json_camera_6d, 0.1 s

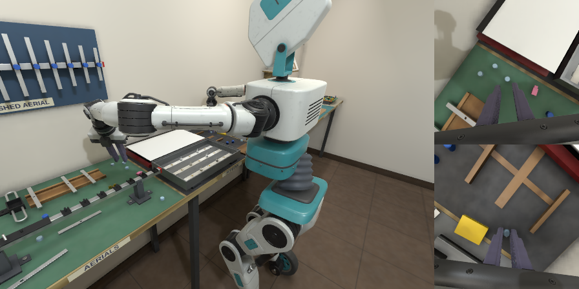R -39 -92 1356, -3 91 42, -99 -10 14, 16. L -414 60 867, -4 68 73, 100 3 2, 26. Base. Camera 1306, 3 -91 -42
{"right": {"position": [-0.039, -0.092, 1.356], "rotation": [-0.170, 0.412, -0.895, -0.985, -0.096, 0.142], "gripper": 0.016}, "left": {"position": [-0.414, 0.060, 0.867], "rotation": [0.005, -0.733, 0.680, 0.999, 0.028, 0.023], "gripper": 0.026}, "base": [0.000, 0.000, 0.000]}

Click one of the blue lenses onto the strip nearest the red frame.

{"right": {"position": [-0.039, -0.092, 1.356], "rotation": [-0.169, 0.412, -0.895, -0.985, -0.097, 0.141], "gripper": 0.000}, "left": {"position": [-0.414, 0.060, 0.867], "rotation": [0.005, -0.733, 0.680, 0.999, 0.028, 0.023], "gripper": 0.026}, "base": [0.000, 0.000, 0.000]}
